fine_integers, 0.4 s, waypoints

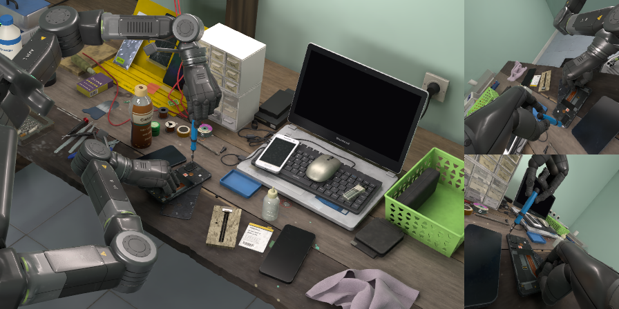R 471 231 16, 42 7 -91, 91 -2 42, 0, tips 21 44 80, 17 46 124, 6 44 74, -10 40 66, -22 38 60. L 545 341 141, 0 0 -100, -26 97 0, 2, tips 16 -34 124, 16 -58 125, 7 -45 62, -10 -43 56, -22 -42 51. Camera 329 -1141 1264, 16 76 -63, 99 -15 7
47100,23077,1626,20146,20074,5143,0,2124,4389,8027,1743,4632,12398,591,4351,7417,-979,3977,6632,-2249,3836,6020,54467,34103,14128,-4114,31140,6,210,1626,-3446,12357,1584,-5773,12521,651,-4539,6247,-1042,-4329,5566,-2211,-4213,5076

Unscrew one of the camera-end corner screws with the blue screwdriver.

47097,23071,1557,20150,20075,5140,0,2096,4411,7996,1638,4808,12460,628,4354,7403,-981,3977,6621,-2238,3838,6071,54458,34080,13891,-4102,31135,2,0,1952,-6059,11252,2096,-3059,11175,646,-4465,6324,-1064,-4361,5545,-2172,-4209,5073
